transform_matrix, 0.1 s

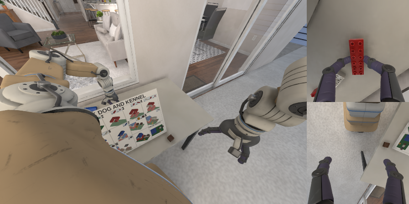R 345 -40 243, 0 0 -100, 0 100 0, 126, tips 0 -74 146, 0 74 147. L 254 591 36, 0 0 -100, -40 92 0, 25, tips 0 19 145, 0 -22 146. Base. Head 42 48. Camera 80 56 639, 49 44 -75, 67 -74 0
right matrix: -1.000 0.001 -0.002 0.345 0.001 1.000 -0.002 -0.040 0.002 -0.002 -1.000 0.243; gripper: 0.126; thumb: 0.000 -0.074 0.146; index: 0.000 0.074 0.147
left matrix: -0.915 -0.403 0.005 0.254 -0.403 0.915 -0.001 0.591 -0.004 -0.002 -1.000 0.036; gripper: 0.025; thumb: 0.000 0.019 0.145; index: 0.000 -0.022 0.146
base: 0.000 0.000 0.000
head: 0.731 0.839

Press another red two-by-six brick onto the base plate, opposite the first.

right matrix: -1.000 0.001 -0.003 0.345 0.001 1.000 -0.003 -0.040 0.003 -0.003 -1.000 0.243
left matrix: -0.915 -0.403 0.003 0.256 -0.403 0.915 -0.001 0.572 -0.002 -0.002 -1.000 0.058; gripper: 0.010; thumb: 0.000 -0.008 0.131; index: 0.000 0.021 0.122
head: 0.729 0.839
